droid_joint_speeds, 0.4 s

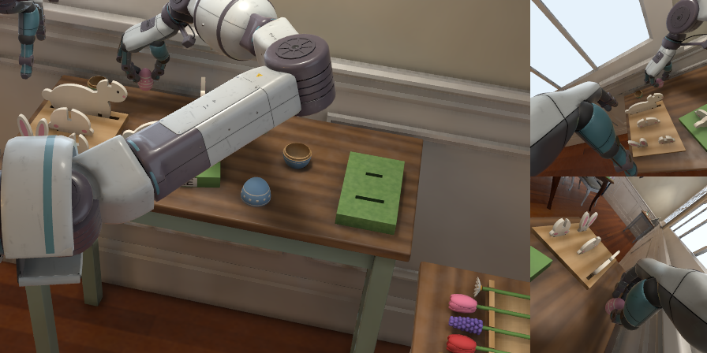R joints -28 118 58 92 130 -52 -70, 793 -355 101, 22 -4 -97, 18 98 0, 24, tips 21 36 153, 34 79 154, 9 81 154. L joints 146 19 -81 118 77 -98 93, 596 -129 283, 0 0 -100, -100 7 0, 119, tips 22 14 152, 30 -130 154, 6 -130 154. Torso joints 278. Base. Camera -880 -335 1170, 76 -15 -64, -14 -99 7

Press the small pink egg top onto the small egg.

[0.00, 0.38, -0.03, -0.05, -0.17, 0.32, 0.61, 0.93, -0.001, 0.005, -0.001, 0.000, 0.000, 0.000, 0.000, 0.000, 0.000, 0.01, 0.00, 0.01, 0.00, 0.01, 0.00, 0.00, 0.00, 0.000, 0.000, 0.000, 0.000, 0.000, 0.000, 0.000, 0.000, 0.000, -0.004, 0.000, 0.000, 0.000]
